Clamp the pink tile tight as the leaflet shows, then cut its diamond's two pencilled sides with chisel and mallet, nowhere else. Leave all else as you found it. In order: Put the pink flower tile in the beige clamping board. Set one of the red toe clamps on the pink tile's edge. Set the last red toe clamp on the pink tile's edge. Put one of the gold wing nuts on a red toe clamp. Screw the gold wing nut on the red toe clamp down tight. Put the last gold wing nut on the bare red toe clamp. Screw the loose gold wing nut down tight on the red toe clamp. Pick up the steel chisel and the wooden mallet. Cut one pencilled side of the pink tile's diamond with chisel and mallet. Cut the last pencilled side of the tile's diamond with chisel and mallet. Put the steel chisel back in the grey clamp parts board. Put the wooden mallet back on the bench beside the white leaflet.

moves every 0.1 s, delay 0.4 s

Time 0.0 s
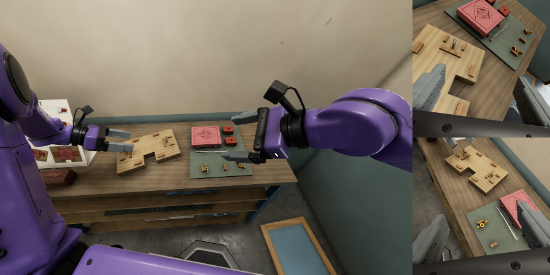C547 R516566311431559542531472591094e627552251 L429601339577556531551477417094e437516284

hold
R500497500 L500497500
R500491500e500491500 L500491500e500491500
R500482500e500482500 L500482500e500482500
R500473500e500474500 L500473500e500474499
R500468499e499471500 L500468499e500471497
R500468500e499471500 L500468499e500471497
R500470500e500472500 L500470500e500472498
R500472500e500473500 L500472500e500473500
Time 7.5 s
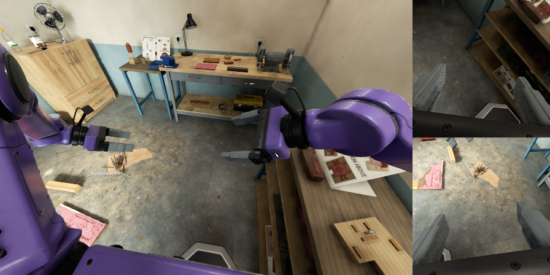C547 R516566310432559542531472591094e627552251 L429602339577556531551476417094e437516284

L520527511497496495500e468507501
L525529512497496495500e463509500
L530529514497496495500e459512499
L535527515498496495500e456515498
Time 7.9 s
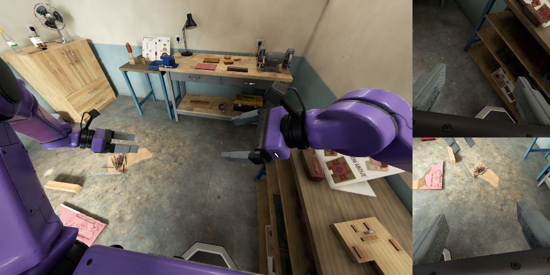C547 R516566310432559542531472591094e627552251 L431607341578553532552472419094e433516285

L539522518499496496500e454519496
L542517520500495496500e452522494
L543511523501494497500e452526493
L541505526501491498500e453529492
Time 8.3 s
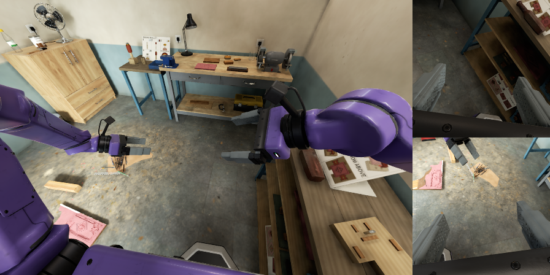C547 R516566310431559542531472591094e627552251 L440616345580550533553466422094e421519285

L535500528499487499500e456531491
L528497529496483500500e459532491
L519497529492479500500e463533491
L510497527488476500500e467534492
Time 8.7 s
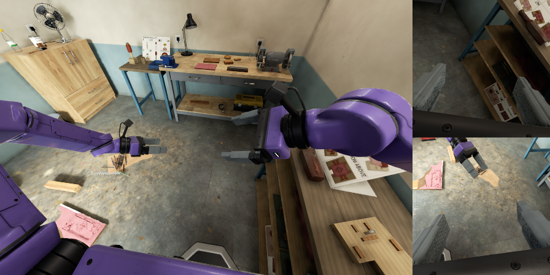C547 R516566310431559542531472591094e627552251 L453622352580546538556464425094e406526284

L501498525485473499500e471534492
L493498521483470499500
L485499517482468499500
L479498511481467498500e477534489
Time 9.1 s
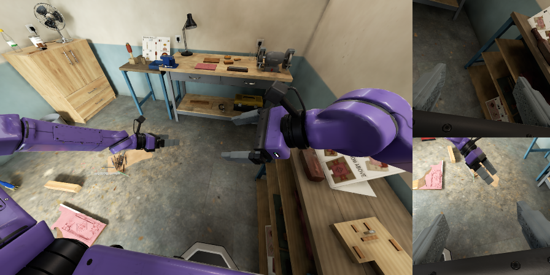C547 R516566310432559542531472591094e627552251 L462622361573548549568460439094e392536282

L472497506480467497500e479533487
L467495502480467497500e481532486
L463495497480467497500e483529485
L461494492480467496500e485529485
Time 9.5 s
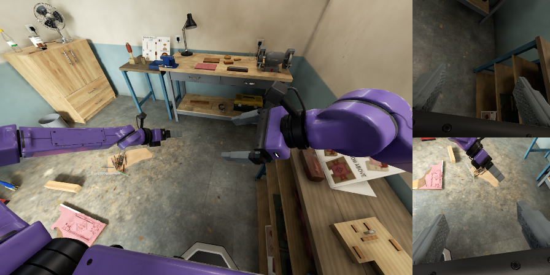C547 R516566310432559542531472591094e627552251 L461622368555558560582450472094e384547279

L460494487481467496500e487527485
L459494483481469496500e488525484
L460493479482470496500e490522484
L462493477483472495500e492521485
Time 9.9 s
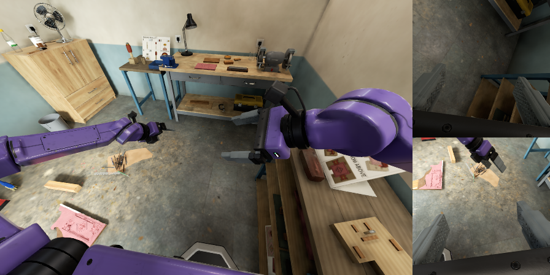C547 R516566310431559542531472591094e627552251 L450620368534570563583446515094e377558275

L465494476484473495500
L469495476486476496500
L472495476487478496500
L477496478489481497500
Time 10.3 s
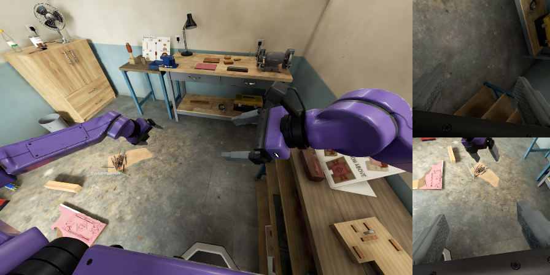C547 R516566310431559542531472591094e627552251 L437618363517581556568449553094e373567270

L481496480490484497500
L485497484492487498500
L489498488494491498500
L493499492496494499500
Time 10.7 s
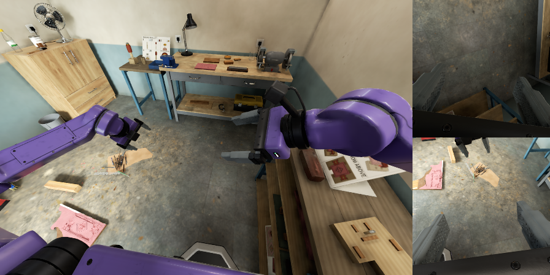C547 R516566310431559542531472591094e627552251 L428616356509587548550455574094e371572264

hold
hold
hold
hold
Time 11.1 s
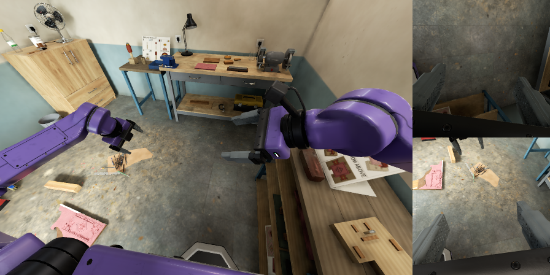C547 R516566310431559542531472591094e627552251 L422615350505592540535461585094e370576262

B502500500
B510500500
B523500499
B535500498
B546500498
